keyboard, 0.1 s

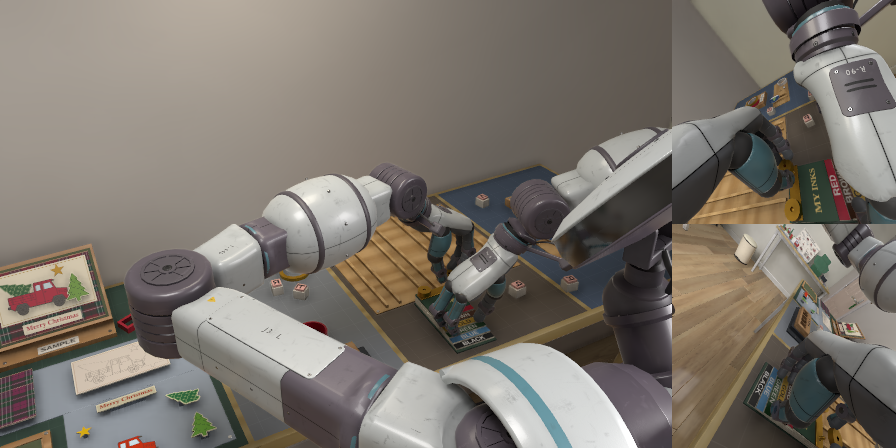R 200 786 960, -10 97 22, -92 0 -40, 40, tips 22 28 153, 34 87 155, 9 88 154. L 185 749 1068, 3 100 3, -78 4 -63, 17, tips 21 -38 153, 34 -75 155, 9 -77 155. Base. Camera 819, -3 51 86, 100 5 0

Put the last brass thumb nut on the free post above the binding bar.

L> f1 x14
